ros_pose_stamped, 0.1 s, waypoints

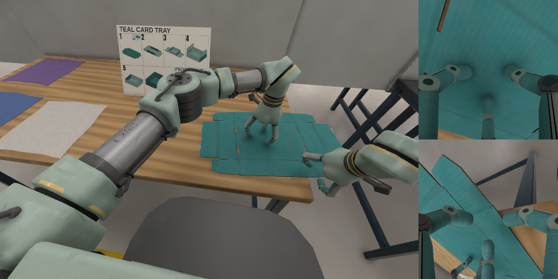R 425 -269 830, 42 3 -91, -50 84 -21, 44, tips 0 -30 133, 26 15 132, -26 15 132. L 557 -100 820, 0 0 -100, 93 -36 0, 54, tips 0 35 147, 30 -17 146, -31 -17 147. Base. Head 10 48. Camera 103 12 1278, 65 12 -75, 18 -98 0
right_pose: {position: {x: 0.4247, y: -0.2691, z: 0.8295}, orientation: {x: -0.281, y: 0.935, z: -0.050, w: 0.211}}
right_gripper: {position: 0.0443}
right_thumb: {thumb_x: 0.0000, thumb_y: -0.0303, thumb_z: 0.1328}
right_index: {index_x: 0.0260, index_y: 0.0149, index_z: 0.1323}
right_middle: {middle_x: -0.0261, middle_y: 0.0150, middle_z: 0.1324}
left_pose: {position: {x: 0.5573, y: -0.1003, z: 0.8197}, orientation: {x: -0.826, y: -0.564, z: 0.001, w: 0.002}}
left_gripper: {position: 0.0538}
left_thumb: {thumb_x: 0.0000, thumb_y: 0.0346, thumb_z: 0.1470}
left_index: {index_x: 0.0303, index_y: -0.0172, index_z: 0.1464}
left_middle: {middle_x: -0.0306, middle_y: -0.0175, middle_z: 0.1467}
base: {forward: 0.0000, left: 0.0000, turn_left: 0.000}
head: {pan: 0.182, tilt: 0.844}

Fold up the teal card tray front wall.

right_pose: {position: {x: 0.4316, y: -0.2689, z: 0.8130}, orientation: {x: -0.307, y: 0.927, z: -0.043, w: 0.213}}
right_gripper: {position: 0.0434}
right_thumb: {thumb_x: 0.0000, thumb_y: -0.0302, thumb_z: 0.1328}
right_index: {index_x: 0.0261, index_y: 0.0150, index_z: 0.1322}
right_middle: {middle_x: -0.0262, middle_y: 0.0149, middle_z: 0.1323}
left_pose: {position: {x: 0.5570, y: -0.0997, z: 0.8115}, orientation: {x: -0.826, y: -0.564, z: 0.001, w: 0.002}}
left_thumb: {thumb_x: 0.0000, thumb_y: 0.0348, thumb_z: 0.1471}
left_index: {index_x: 0.0307, index_y: -0.0173, index_z: 0.1465}
left_middle: {middle_x: -0.0305, middle_y: -0.0170, middle_z: 0.1468}
